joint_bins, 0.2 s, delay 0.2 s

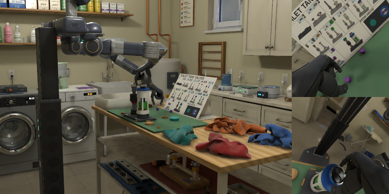R joints 21 86 -88 66 121 -104 -109, 441 -78 237, -1 1 -100, -93 36 1, 37, tips 15 11 125, 15 83 125, 7 43 74, -10 40 66, -21 39 59. L joints 20 83 -124 55 74 -27 46, 670 139 68, 0 0 -100, -98 19 0, 21, tips 15 -21 124, 15 -72 125, 6 -43 74, -10 -40 66, -22 -39 60. Torso joints 704. Base. Camera -468 -1840 451, 46 87 -15, 88 -47 0

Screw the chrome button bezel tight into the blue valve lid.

128 128 128 128 128 128 128 100 128 128 128 128 128 128 128 128 128 128 128 128 128 128 128 128 128 128 128 128 128 127 56 128 128 128 128 128 128 128 128 128 128 128 128 128 128 128 128 128 128 128
